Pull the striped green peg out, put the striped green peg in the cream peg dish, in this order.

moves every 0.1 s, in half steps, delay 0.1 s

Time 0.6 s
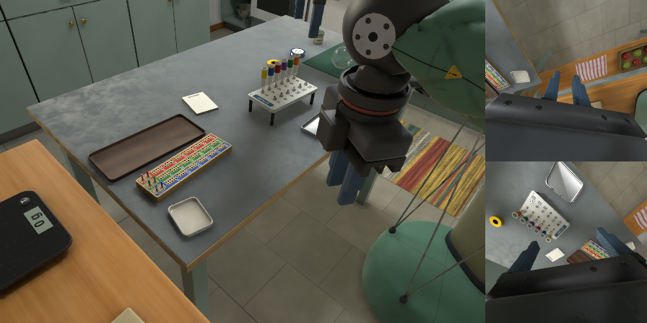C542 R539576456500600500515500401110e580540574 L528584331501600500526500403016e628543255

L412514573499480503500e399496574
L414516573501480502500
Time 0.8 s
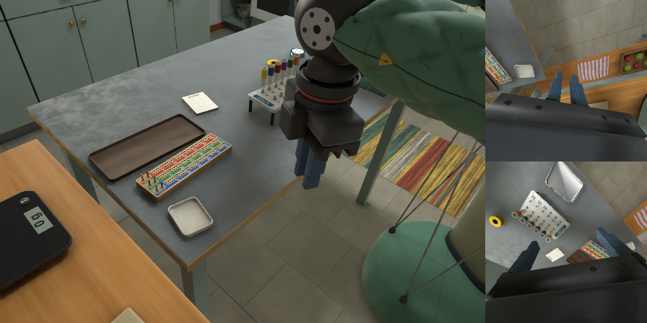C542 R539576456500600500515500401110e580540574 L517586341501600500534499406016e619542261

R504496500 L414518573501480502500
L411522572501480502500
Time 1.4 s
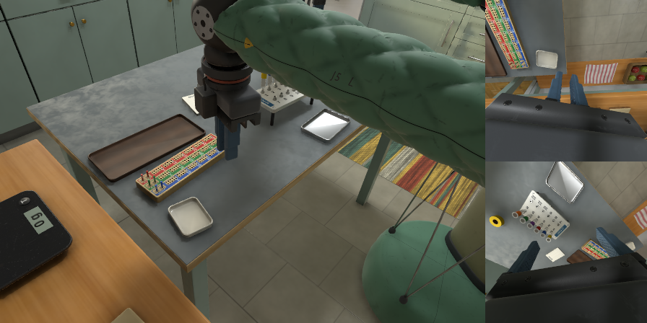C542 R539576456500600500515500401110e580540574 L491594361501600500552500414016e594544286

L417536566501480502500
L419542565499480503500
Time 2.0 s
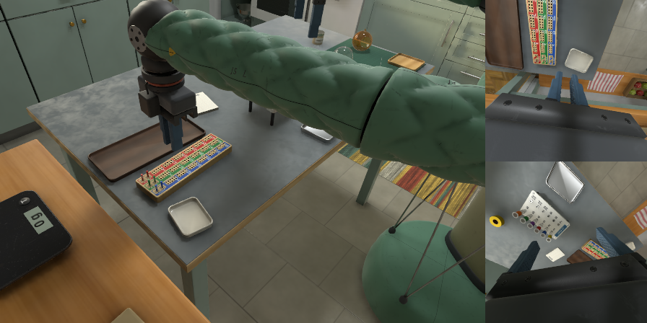C542 R539576456500600500515500401110e580540574 L466610381501600500569499428016e575552316

L444578543499484503500
L458572531499486503500
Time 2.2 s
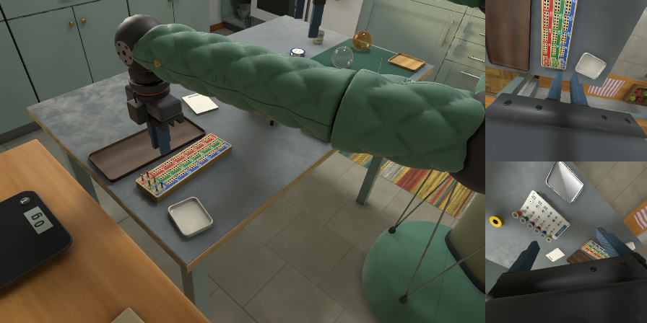C542 R539576456500600500515500401110e580541574 L459618387501600500573499432016e572556326

L473564521499490503500
L487550509
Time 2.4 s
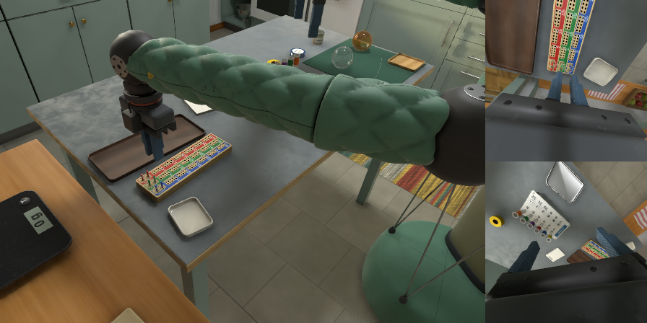C542 R539576456500600500515500401110e579541574 L456625389501600500576499435016e570560332

L495530503
hold
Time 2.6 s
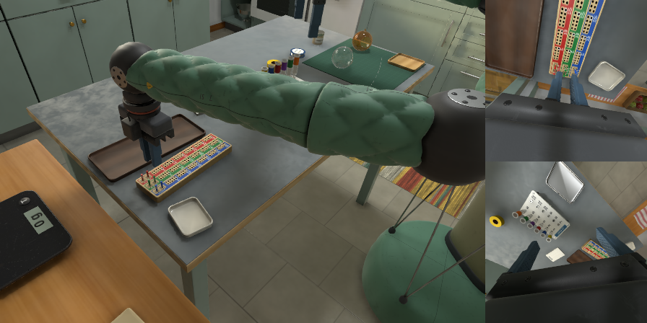C542 R539576456500600500515500401110e579541574 L455629390500600500576499435016e569563333

hold
L504496498
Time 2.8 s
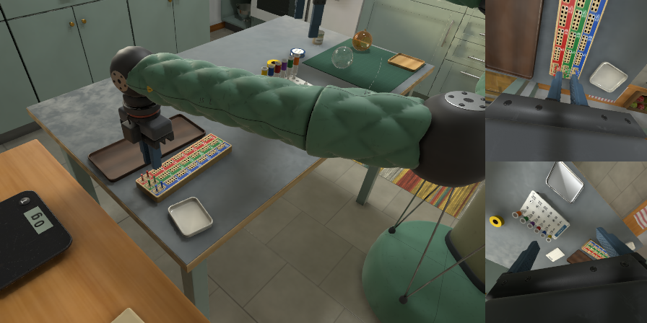C542 R539576456500600500515500401110e580541574 L455629390500600500576500435016e569563334

hold
hold
L504494495
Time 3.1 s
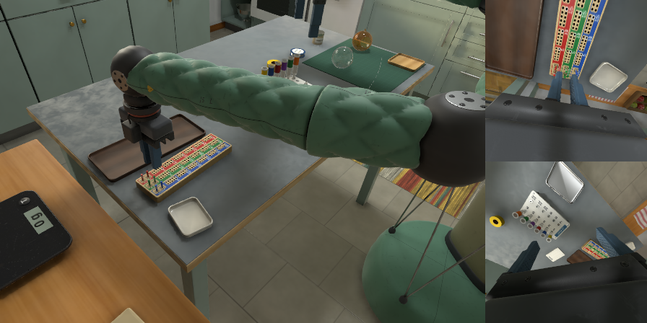C542 R539576456500600500515500401110e580541574 L455630390500600499576500435016e569563334

L506494495
R504496498
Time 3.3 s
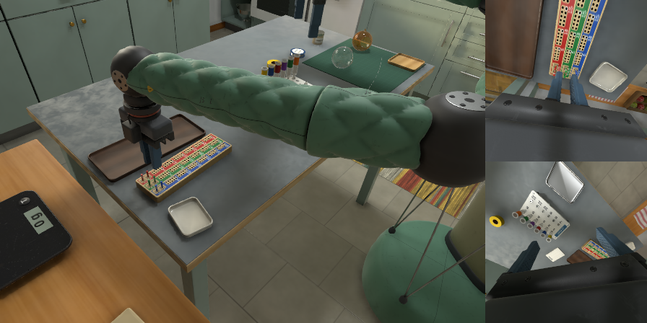C542 R539576456500600500515500401110e579541574 L455629389500600499576500435016e569563333

hold
hold
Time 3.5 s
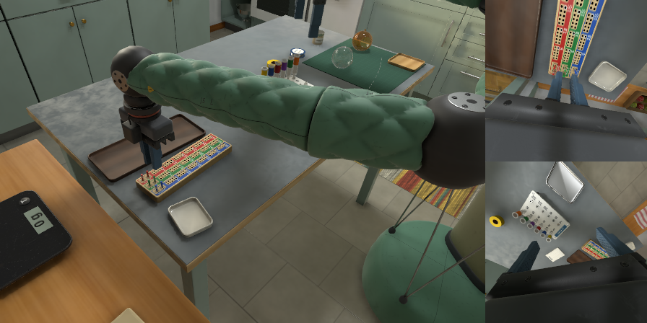C542 R539576456500600500515500401110e580541574 L455629389500600499576500435016e569563333

L503510501
L503524501
L503534501e494528535
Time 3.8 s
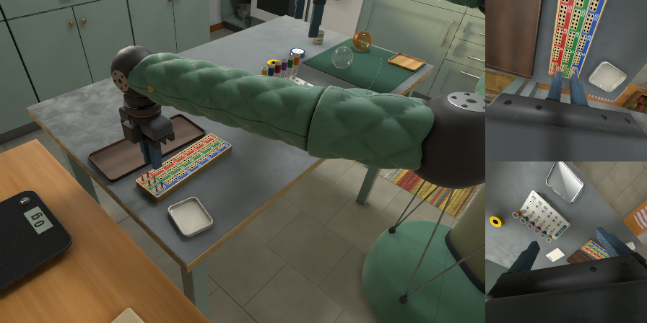C542 R539576456500600500515500401110e580541574 L455631390500600499576500435016e569564333

L502536499e494528535
L504532498e494528532
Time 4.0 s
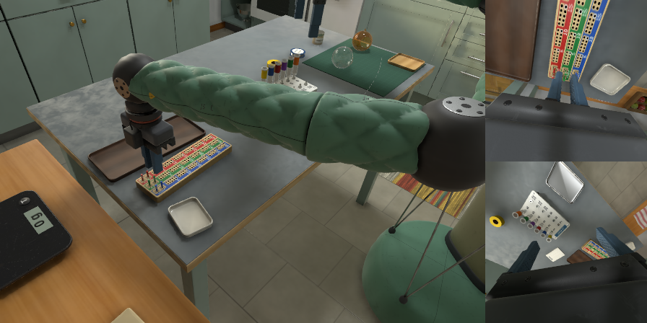C542 R539576456500600500515500401110e580540574 L455635390500600500576500435016e569565334

L504530498e494530535
L502516499
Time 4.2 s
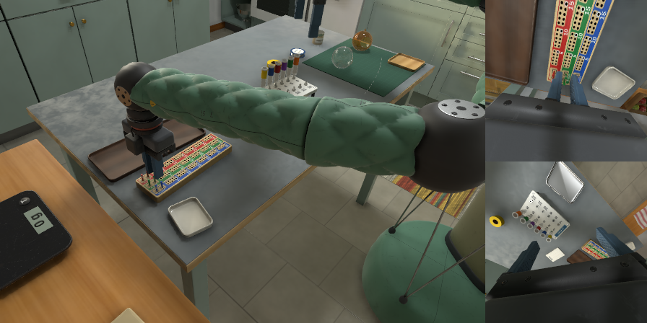C542 R539576456500600500515500401110e580540574 L455639390500600499576500435016e569567334

L504508498
hold
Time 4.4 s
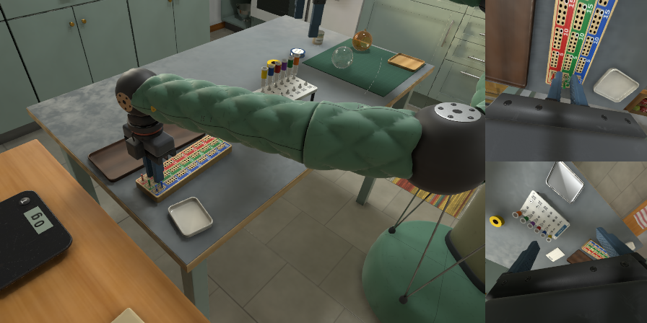C542 R539576456500600500515500401110e580540574 L455640390500600499576500435016e569568334

L504498498
L502496499500502500484
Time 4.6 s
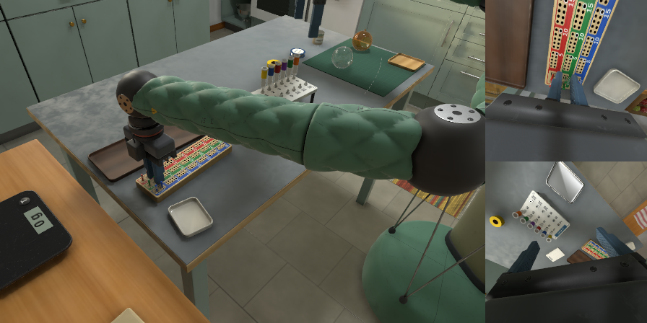C542 R539576456500600500515500401110e580540574 L455641390500600500576500435016e569568334

hold
hold
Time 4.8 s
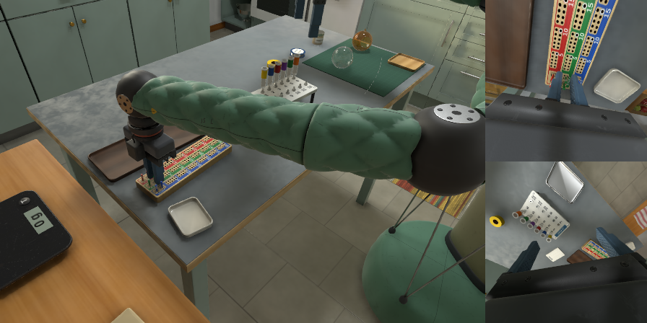C542 R539576456500600500515500401110e580540574 L455641390500600499576500435008e569568335

hold
L504498500
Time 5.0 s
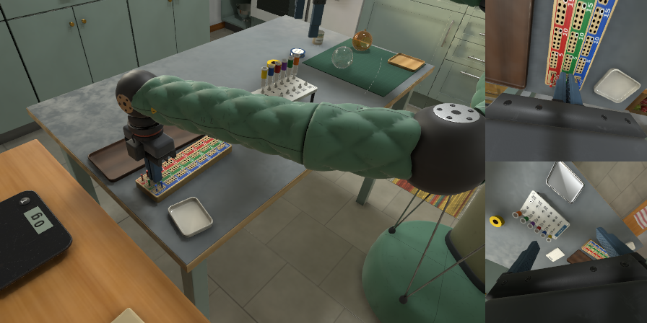C542 R539576456500600500515500401110e580540574 L455641390500600499576500435003e569568335

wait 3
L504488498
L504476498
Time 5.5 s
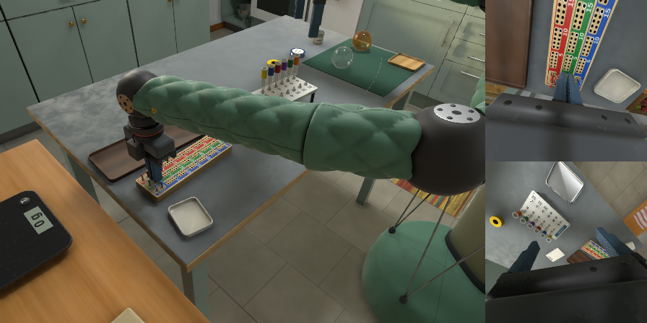C542 R539576456500600500515500401110e580540574 L455641390500600499576500434003e569568335

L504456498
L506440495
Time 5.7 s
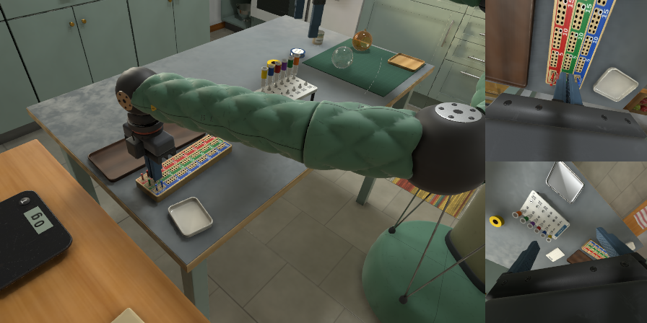C542 R539576456500600500515500401110e580540574 L455637390500600499576500434004e569566334

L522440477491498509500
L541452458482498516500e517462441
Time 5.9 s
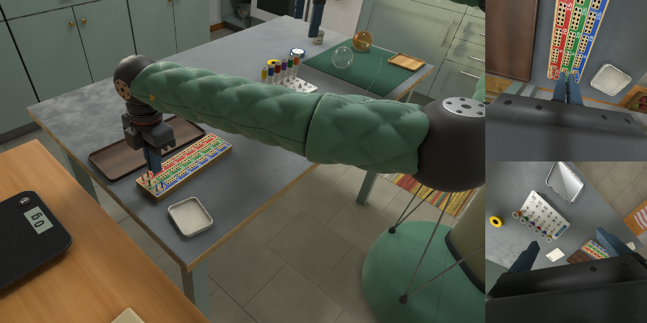C542 R539576457500600500515500401110e580540574 L456631388498600497576500435005e570563330

L559476437475500522500e527462418
R503496496 L568498428474500520500e533474417
